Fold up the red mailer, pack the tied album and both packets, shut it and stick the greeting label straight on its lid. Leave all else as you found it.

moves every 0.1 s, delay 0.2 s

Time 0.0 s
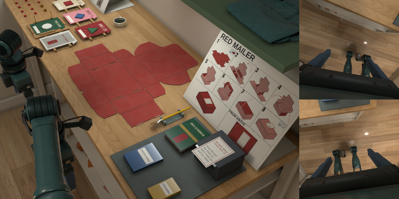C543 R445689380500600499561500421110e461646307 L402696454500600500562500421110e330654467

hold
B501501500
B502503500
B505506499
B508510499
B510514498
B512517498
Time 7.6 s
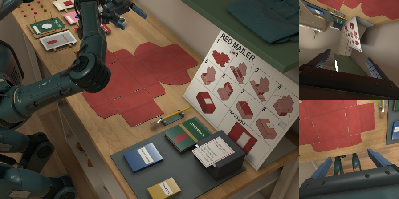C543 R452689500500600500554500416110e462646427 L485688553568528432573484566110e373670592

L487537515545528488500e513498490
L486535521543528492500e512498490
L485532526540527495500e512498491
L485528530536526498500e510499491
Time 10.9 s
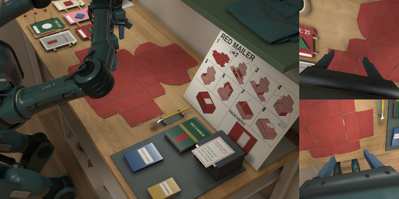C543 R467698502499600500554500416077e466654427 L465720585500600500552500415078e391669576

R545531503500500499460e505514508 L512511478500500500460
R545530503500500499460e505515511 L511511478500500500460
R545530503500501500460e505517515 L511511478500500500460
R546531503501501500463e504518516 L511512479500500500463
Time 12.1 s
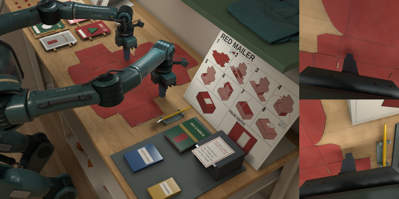C543 R513741505499600500553500415000e470677444 L476740566500600501552501415000e401681564

R500508500 L500508500
R500503500 L500506500
hold
hold
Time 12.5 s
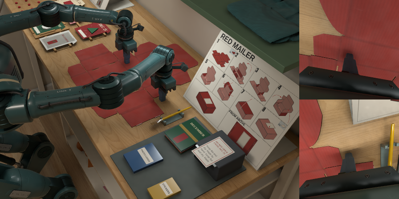C543 R513744505500600500553500415000e470679444 L475743566500600501552500415000e401682564

R500504503 L504507501
R499504506 L507508503
R496503512
R492502516
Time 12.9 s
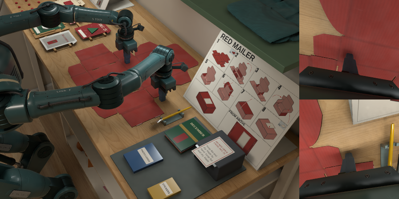C543 R513744505500600500553500415000e470679445 L476743566500600501552501415000e402683561

R493498514503500502500
R497492507506500503500
R497487507511500506500
R496484508514500508500
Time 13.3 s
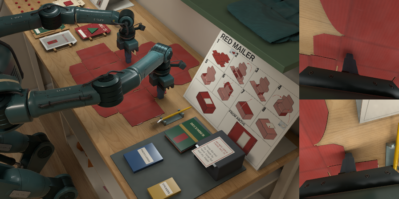C543 R511743509498600503552503415000e470679446 L477743567500600501553501415000e402683560

R495485510515499509500
R494486512515499509500
R492489515516499510500
R490492518516500510500
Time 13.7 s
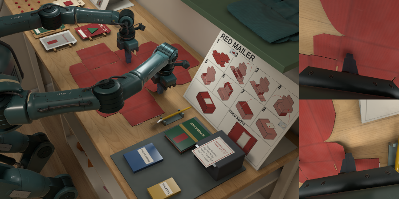C543 R510736511487597522551525418000e471679440 L477743567500600501553501415000e402683560

R487495522515500509500
R488496522514500509500
R489495520511499507500
R489497521506500504500
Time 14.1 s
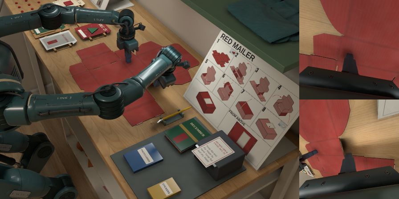C543 R505733518475588541546548425000e471683437 L477743567500600501553501415000e402683560

R487499523500500500500
R487502523494500497500e498491518
R488508522491500495500e496490523
R489513521490500494500
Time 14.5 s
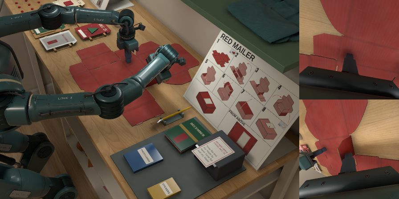C543 R500732527474587542545550426000e471683442 L477743567500600501553501415000e402682560

R491519516491500494500
R494520513492500495500 L500505499
R496520508 L497493505
R498516505 L492480513
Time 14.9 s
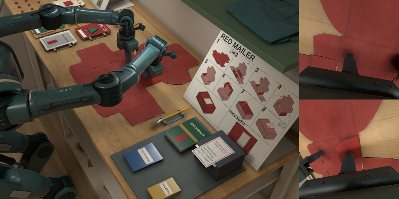C543 R495739534482593531549536421000e469682452 L477743567500600501553501415000e402683561

R500509501 L485479526
R500507501499500500500 L480490534
L477500540
L478502539
